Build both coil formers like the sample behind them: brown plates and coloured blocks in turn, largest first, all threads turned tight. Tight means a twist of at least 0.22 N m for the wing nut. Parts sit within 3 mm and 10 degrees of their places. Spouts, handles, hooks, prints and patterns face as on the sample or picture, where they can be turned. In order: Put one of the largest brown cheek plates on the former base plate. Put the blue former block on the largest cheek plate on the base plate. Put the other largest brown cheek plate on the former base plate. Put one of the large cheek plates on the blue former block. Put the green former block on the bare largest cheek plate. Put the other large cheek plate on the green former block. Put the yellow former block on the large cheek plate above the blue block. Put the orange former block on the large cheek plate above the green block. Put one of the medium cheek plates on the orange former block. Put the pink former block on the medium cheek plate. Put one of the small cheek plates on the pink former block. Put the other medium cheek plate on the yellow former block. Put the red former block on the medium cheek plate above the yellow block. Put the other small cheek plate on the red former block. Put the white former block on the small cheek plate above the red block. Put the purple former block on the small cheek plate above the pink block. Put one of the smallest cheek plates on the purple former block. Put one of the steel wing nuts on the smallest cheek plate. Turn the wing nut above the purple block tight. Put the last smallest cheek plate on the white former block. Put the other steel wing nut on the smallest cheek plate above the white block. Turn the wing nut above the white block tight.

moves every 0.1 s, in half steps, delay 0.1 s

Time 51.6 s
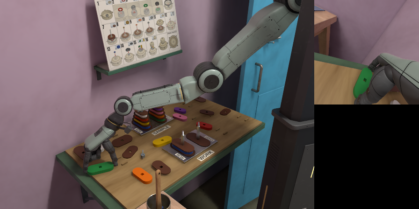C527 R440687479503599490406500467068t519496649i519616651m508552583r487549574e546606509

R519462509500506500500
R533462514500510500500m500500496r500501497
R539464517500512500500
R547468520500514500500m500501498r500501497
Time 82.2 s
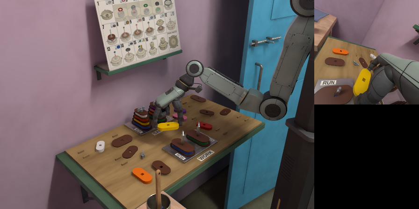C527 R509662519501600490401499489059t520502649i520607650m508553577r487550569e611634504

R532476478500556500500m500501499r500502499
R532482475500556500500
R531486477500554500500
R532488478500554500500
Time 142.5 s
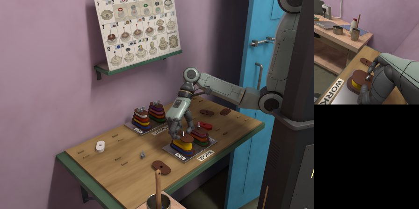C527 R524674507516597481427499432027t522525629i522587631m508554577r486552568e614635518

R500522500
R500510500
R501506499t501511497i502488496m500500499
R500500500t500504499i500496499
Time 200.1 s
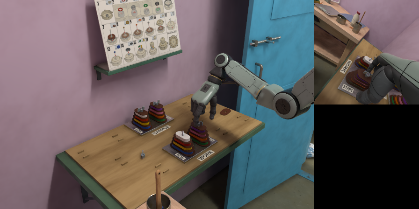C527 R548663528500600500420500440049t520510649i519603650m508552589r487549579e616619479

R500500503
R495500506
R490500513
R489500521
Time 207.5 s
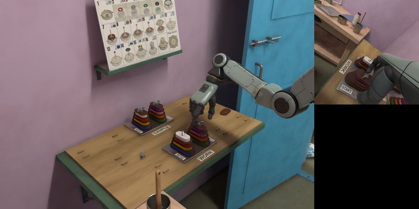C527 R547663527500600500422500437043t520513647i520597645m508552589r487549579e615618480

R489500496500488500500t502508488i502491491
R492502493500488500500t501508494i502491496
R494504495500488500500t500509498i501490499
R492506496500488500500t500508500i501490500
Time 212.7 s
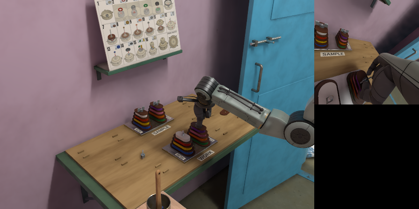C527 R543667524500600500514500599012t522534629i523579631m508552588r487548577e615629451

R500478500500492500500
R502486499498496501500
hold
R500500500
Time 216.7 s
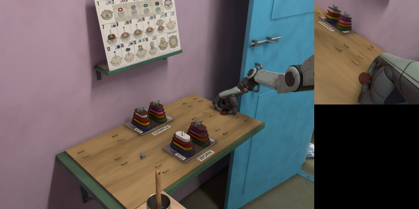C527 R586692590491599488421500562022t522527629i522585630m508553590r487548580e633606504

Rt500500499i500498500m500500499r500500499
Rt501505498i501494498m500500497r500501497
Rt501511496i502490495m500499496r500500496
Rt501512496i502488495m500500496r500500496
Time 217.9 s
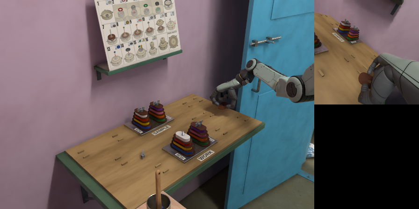C527 R579677581493599487413500549021t522528629i523583631m508553578r487550571e632613495

R443466420497462500500t501513495i502488495r500501498
R443472420498462501500t501514495i502487495r500502499
R443476420498462501500
R441478421497462500500
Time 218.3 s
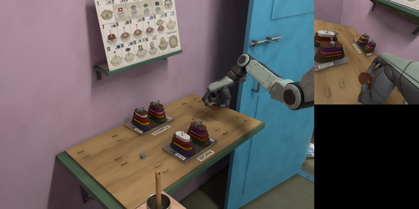C527 R567670564497599486403500523021t523528629i523583631m508554576r487551568e627617489

R440480420497462500500
R440482420497462500500
R443482420498462501500
R443482420498462501500
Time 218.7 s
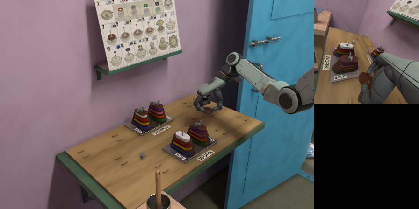C527 R554665546502599485400501494021t523528629i523583631m508554576r487552568e621618485

R443484420497462500500
R441486421497462500500
R441488421498462501500
R443490420498462501500
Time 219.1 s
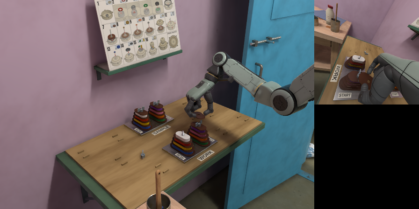C527 R542661529506599486406501466021t523528629i523583631m508554576r487552568e613617482

R444492422497464500500
R449498428497466500500t501513495i502488495r500500499
R455504439498472501500t501514495i502486495
R470512458498480501500
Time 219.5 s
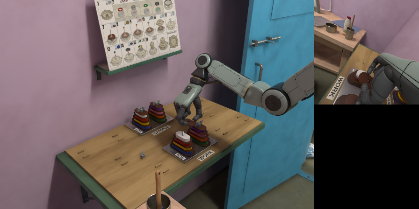C527 R530660512510599488419501441021t523528629i523583631m508554576r487552568e604614479

R483518475500488500500t500512495i501488495
R493512488500494500500t500513495i502487494
Rt500509497i502491496
Rt500506497i501493497
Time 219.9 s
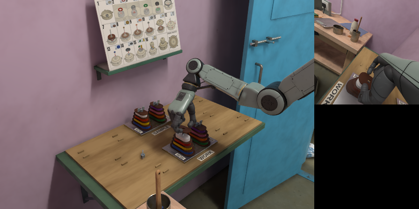C527 R525663505511599489426501432021t523528629i523583631m508554576r487552567e600613477

hold
R500500500501500502500
R500502500506502508500
R502504499513502513500
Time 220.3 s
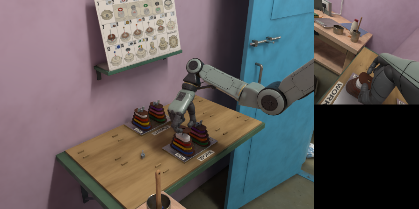C527 R525663505511599489426501432021t523528629i523583631m508554576r487552567e600613477

R503506498517502515500
R502506496515502513500
R500510497509502508500
R498516501
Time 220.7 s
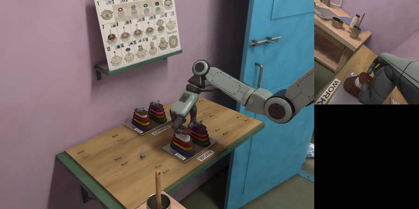C527 R525664505502600499425500434021t523528629i523583631m508554576r487552567e606619471

R498524501
R500526500
R502520499
R502512499t499504499i501495498
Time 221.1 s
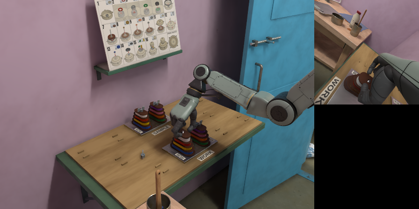C527 R525669505499600501425500434021t523528629i523583631m508554576r487552567e607620470

R500502500t500501499i501498499
R500498500t500499500i500501500
hold
Rt500498500i499501500
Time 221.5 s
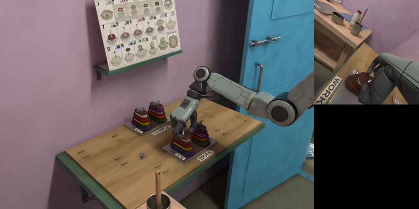C527 R525670505499600501425500434021t523528629i523584631m508554576r487552567e607620470

Rt500497500i499503500m500499502r500499502
Rt499496500i499505500m500499505r500498505
Rt500498500m500500507r500497507
R498496501t500503500i501497499m500500512r500497511
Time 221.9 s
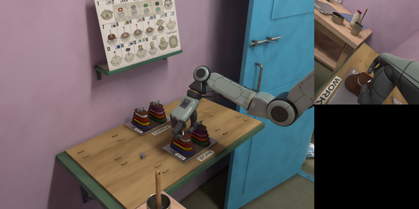C527 R525670505499600501425500434026t523525629i522587631m508553578r487551569e607620470

R498480501t500505500i501494499
R494464499500502500500t500505500r500500505
R482460496500508500500t500504500i501495500
R465464494500516500500i500496500
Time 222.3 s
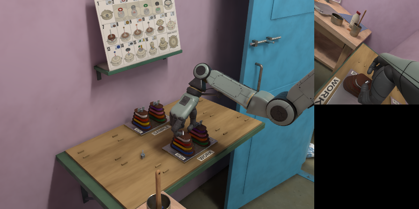C527 R524666505499600501424500434021t522528629i523583630m508553589r487548580e607620470

R445486492500526500500
R430510491500534500500t500502500
R423530489498536501500t500499500i500499500
R420542489498538501500t500503499i501495499m500500498r500500498
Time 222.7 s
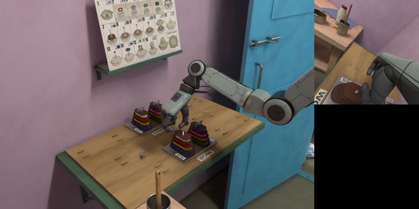C527 R513662504500600501414501450016t523531629i523579630m508553590r487548580e602618469

R420554489500538500500t500501500i500500501m499500500r499500500
R420558489501538502500t500503499i500498499r500500499
R426558489501536502500t500501500i500503500m500500501r500500501
R439556489501530502500i500502500
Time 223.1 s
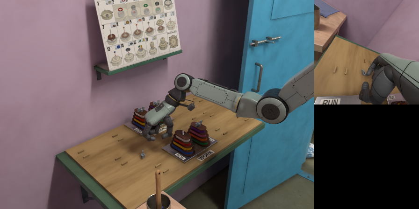C527 R495673501501600500403501476013t523533628i523578630m508553589r486548579e595615467

R457546493502522503500
R475534497502514503500
R489518499
hold
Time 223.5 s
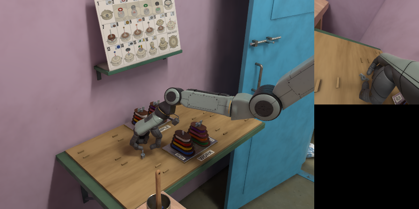C527 R485683500501600500400501493013t523534628i523579630m508553589r487549579e588611466

hold
hold
R497508500
R493512501
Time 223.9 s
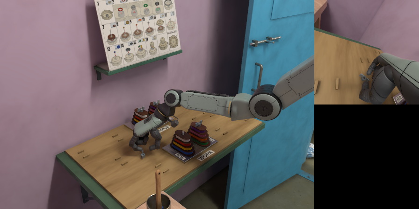C527 R485684500500600500400500494013t523534628i523579630m508553589r487549579e588611465

R487514500
R484514499
R489522499
R493526501t500501500i500499500
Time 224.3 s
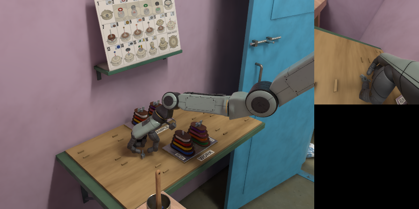C527 R482687500500600500400500494013t523534628i523579630m508553589r487549580e585608467

R497524500t500505500i500495500
R498512501
R500506500i500495500
Ri501495500
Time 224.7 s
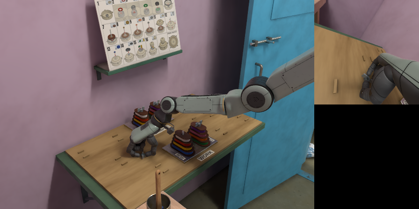C527 R481692499500600500400500494008t523537628i524576630m508553589r487549580e582604468

hold
Rt500497500i500500501
Rt500499499i500499499m500500499r500500499
Rt500503498i500497498m500500496r500500496
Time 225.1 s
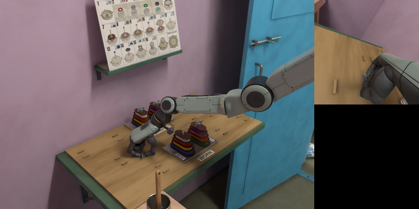C527 R481692500500600500400500494007t523537629i524573630m508553589r487549579e582604468

R503500500t500505498i500495498
R503482500m500500496r500500496
R504462502500498500500m500500496r500500497
R518448504500490500500i501496499m500500496r500500497
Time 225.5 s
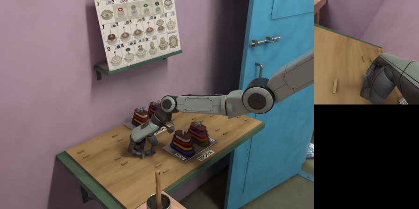C527 R481689500500600500400500493004t522538628i524571630m508553585r487549575e583606468

R533440507500484500500t501504499m500500496r500501497
R550438509499478498500i501495498m500500496r500501497
R565440512499470498500t500505499r500501497
R575448515499464498500m500500497r500501497
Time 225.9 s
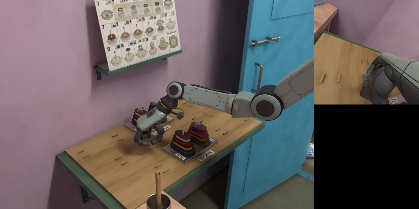C527 R488678501500600501402500483004t523539628i525571630m508553580r486549572e590612467

R579458517497462500500
R581464516497460500500m500501497r500501498
R581468516499460498500
R575474515498464497500
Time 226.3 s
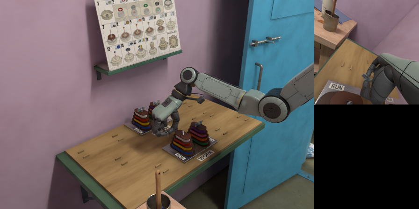C527 R507667505499600501412499452004t522539628i524571630m508554576r486551568e599616470

R567478514498468497500
R554486511499474498500
R539494508499480498500
R522500506500488497500
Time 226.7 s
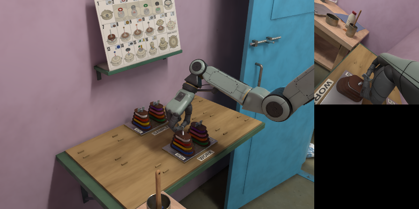C527 R521663507499600500424499435004t522539628i524571630m508554575r486551568e603617473

R507500502
hold
R500500500499500498500
hold
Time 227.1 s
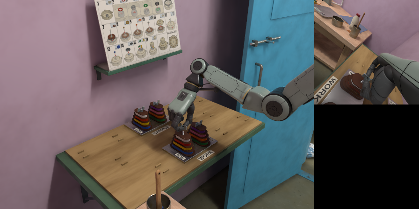C527 R523663508500600501427500432004t522539628i524571630m508554575r486551568e604617474

hold
R500506500
R500512497
R500512497
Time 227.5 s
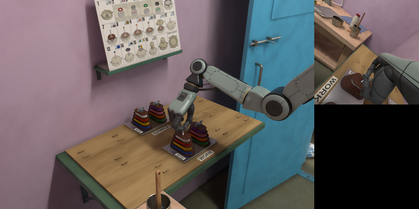C527 R523664508500600500427500432004t522539628i524571630m508554575r486551568e603617474

R500510500
R501510502
R501508502
R500504500
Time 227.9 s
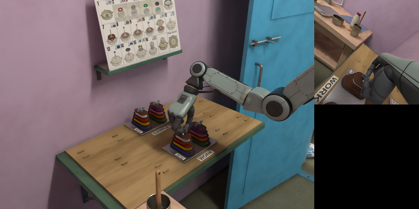C527 R523666508500600500427500432004t522539628i524571630m508554575r486551568e604617473

hold
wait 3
R502500499
hold
hold
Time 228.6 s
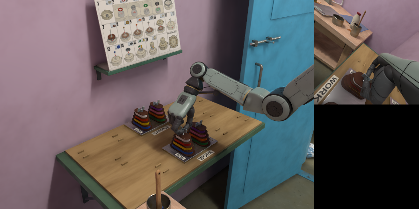C527 R523667508500600500427500432004t522539628i524571630m508554575r486551568e604617473

hold
R500504500
R500510500
R500512500
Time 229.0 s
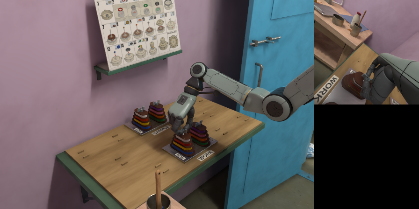C527 R523667507500600500427500432004t522539628i524571630m508554575r486551568e604617473

R502510499t501504499i500497499r500501500
R502504499500502500500t500501500i500499500r500501500
R502500499t500500499i500501500r500499500
R503498498500504500500t500499500r500499500
